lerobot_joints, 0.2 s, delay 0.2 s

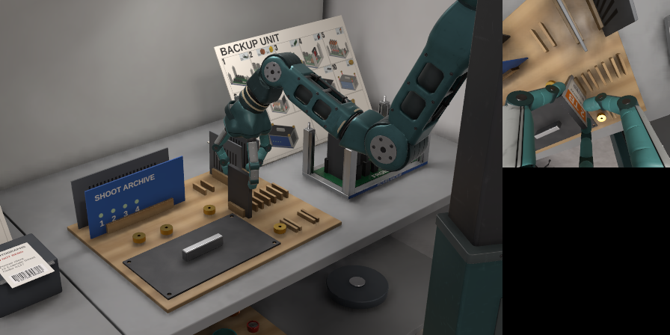R joints -40 17 97 13 -76 161, 412 307 97, 0 0 -100, -50 -86 0, 47, tips 0 -45 152, 4 2 138, -40 23 152. Torso joints 736. Base. Camera -926 557 816, 87 -17 -46, -19 -98 -1
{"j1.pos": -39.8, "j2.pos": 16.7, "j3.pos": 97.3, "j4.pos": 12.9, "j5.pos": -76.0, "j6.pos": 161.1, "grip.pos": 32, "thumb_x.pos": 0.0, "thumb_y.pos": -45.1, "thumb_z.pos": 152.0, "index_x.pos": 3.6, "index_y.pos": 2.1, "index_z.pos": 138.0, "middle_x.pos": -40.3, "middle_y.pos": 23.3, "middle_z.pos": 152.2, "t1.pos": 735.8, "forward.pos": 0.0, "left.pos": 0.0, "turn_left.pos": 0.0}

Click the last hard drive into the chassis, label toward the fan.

{"j1.pos": -39.8, "j2.pos": 17.1, "j3.pos": 98.6, "j4.pos": 12.9, "j5.pos": -77.6, "j6.pos": 161.5, "grip.pos": 24, "thumb_x.pos": 0.0, "thumb_y.pos": -16.0, "thumb_z.pos": 143.5, "index_x.pos": 9.4, "index_y.pos": 5.5, "index_z.pos": 143.6, "middle_x.pos": -4.3, "middle_y.pos": 2.8, "middle_z.pos": 138.2, "t1.pos": 735.9, "forward.pos": 0.0, "left.pos": 0.0, "turn_left.pos": 0.0}
